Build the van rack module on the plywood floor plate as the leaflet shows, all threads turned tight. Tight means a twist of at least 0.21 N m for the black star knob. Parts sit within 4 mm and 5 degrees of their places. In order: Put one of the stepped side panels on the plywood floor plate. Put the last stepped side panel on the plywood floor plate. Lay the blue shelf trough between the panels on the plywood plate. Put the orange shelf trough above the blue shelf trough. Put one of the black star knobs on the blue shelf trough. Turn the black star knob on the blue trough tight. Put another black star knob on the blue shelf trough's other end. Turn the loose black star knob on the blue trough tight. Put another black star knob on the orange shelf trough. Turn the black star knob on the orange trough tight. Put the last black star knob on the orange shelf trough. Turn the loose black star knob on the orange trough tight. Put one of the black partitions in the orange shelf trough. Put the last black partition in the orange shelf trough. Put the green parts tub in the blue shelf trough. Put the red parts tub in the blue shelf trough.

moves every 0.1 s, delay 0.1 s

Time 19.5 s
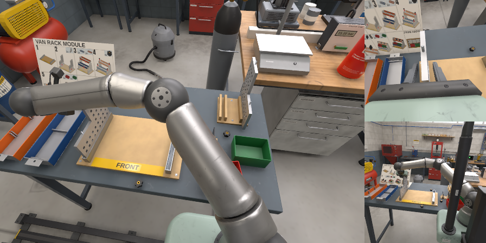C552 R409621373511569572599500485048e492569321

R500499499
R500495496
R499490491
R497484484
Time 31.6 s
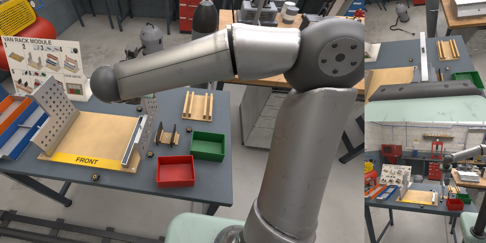C552 R470598363511569572599500485012e549533304

R485502501
R476503503
R471504504e475512517
R467505505e473515518
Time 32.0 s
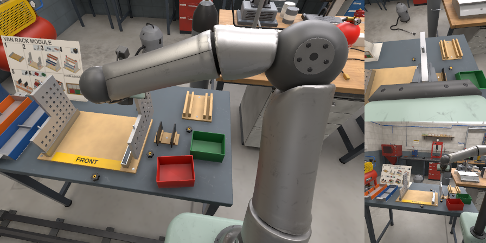C552 R463600364511568572599500484012e544535307

R469506505e473514515
R476509503
R483513502
R492518501
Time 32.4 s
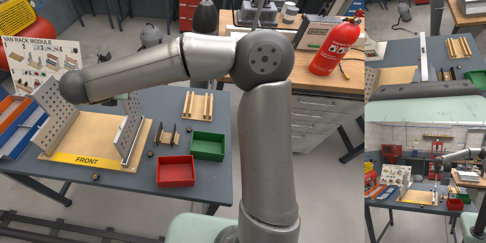C552 R451604367511568572599500484012e532541314

R497521499
R500521499
R501521499e497509509
R501519500
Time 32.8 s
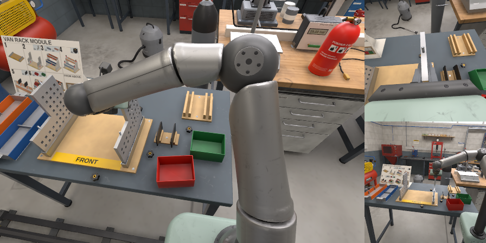C552 R449613367511568572599500485012e529544317

R500517500
R500511499
R500506499
R500502499
